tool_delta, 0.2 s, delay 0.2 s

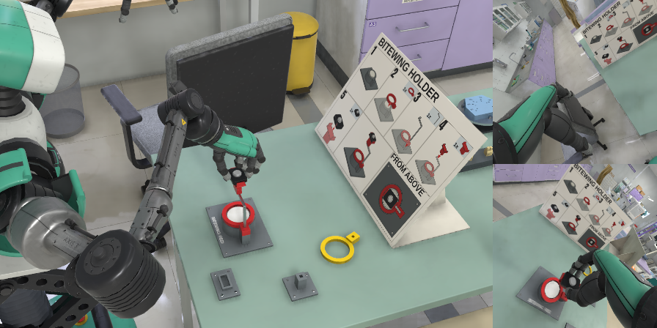R -15 792 862, 2 100 0, 94 -2 35, 27, tips 14 24 125, 24 66 126, 6 66 125, -10 43 56, -22 41 51. L -219 620 1204, 0 100 0, -91 0 -41, 96, tips 15 12 123, 21 -106 124, 4 -106 125, -13 -107 122, -28 -104 102. Base. Camera 955, 0 67 75, 100 0 0

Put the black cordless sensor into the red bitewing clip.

R500500500500500500508t500496500i500504500m500504500r500500500l501500500 L500500500 B500500500
